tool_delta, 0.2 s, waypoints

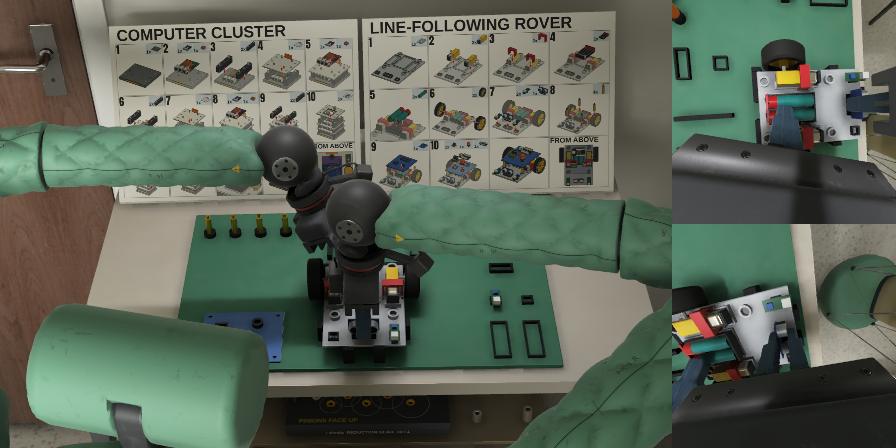R -11 1130 1143, 0 100 0, -2 0 -100, 13. L -18 1117 1263, 45 88 -13, -28 0 -96, 0. Camera 1190, -3 64 77, 100 4 0

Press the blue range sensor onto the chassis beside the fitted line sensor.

R500500501500500500515 L499500504500500500501
